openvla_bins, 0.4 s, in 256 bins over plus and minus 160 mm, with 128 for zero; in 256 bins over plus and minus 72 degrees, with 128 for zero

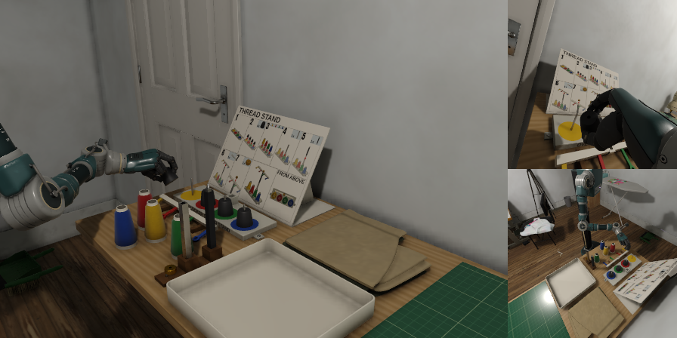R -271 13 1370, 53 54 66, 79 -59 -15, 35, tips 14 21 124, 24 70 125, 6 72 125, -10 43 56, -22 42 51. Base. Camera 1384, -2 -94 -35

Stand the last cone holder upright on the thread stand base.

142 121 134 146 140 147 54 128 128 128 128 128 128 128 128 128 128 128 128 128 128 128 128 128 128
